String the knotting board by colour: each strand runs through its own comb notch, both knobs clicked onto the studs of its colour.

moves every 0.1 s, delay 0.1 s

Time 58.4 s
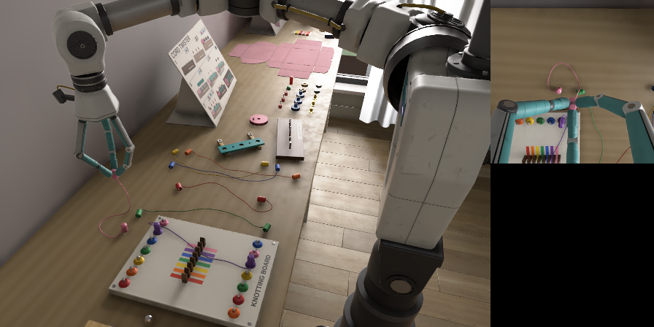C535 R431621411500600501572499570008t500489697i510506697m492505697e503534460

R551539484
R551538483e510509515
R543536484
R534532487
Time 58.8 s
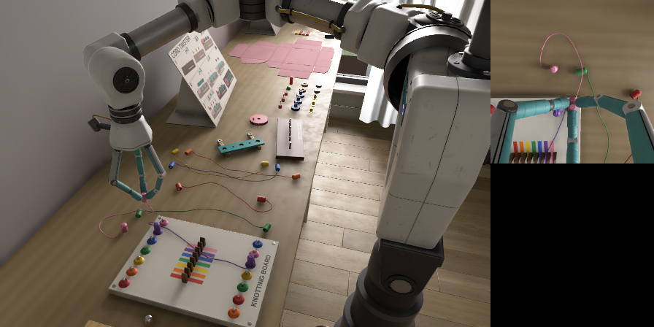C535 R447634407500600502572499570008t500489697i510506697m492505697e507537466

R522525491
R514517495
R507509497
hold
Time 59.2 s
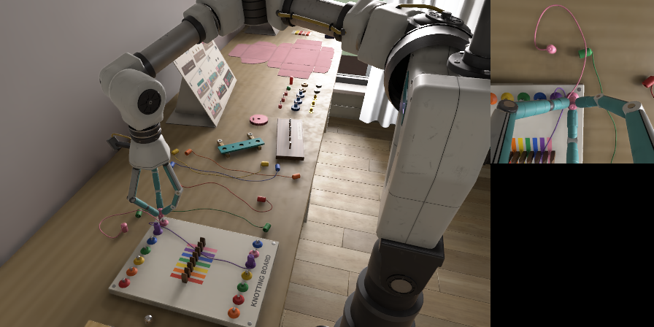C535 R454642404500600502572499570008t500489697i510506697m492505697e508540468

hold
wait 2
R500500499t500518493i476486489m524486488
R500501499500500499500t500520492i475485488m525485487
R500502499m526485487
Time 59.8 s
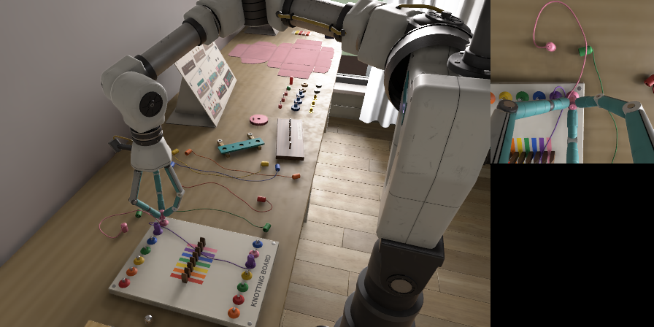C535 R454643404500600502572498570008t500489697i510506697m492505697e508541468

R501503499
R501504499
R501505499
R501507499
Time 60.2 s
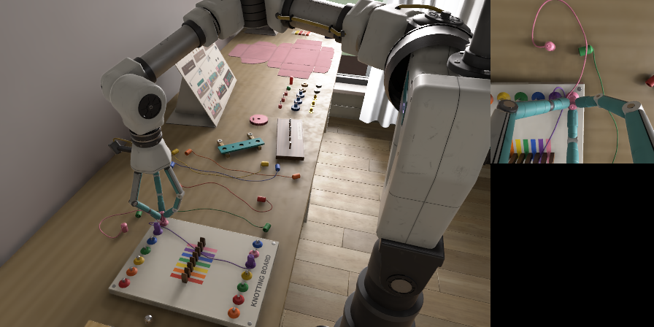C535 R455644404501600502572498570008t500490697i510506697m493505697e507542467

R501508499
R501510500
R501512500i474485488
R502514500
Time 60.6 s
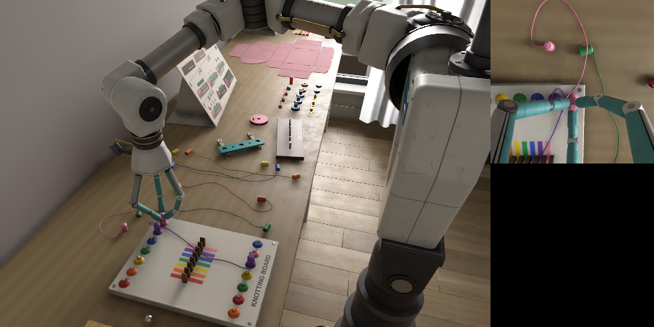C535 R454646404501600502572498570007t500490697i510506697m493505697e507542467

R502515500
R502512500
hold
R501507500
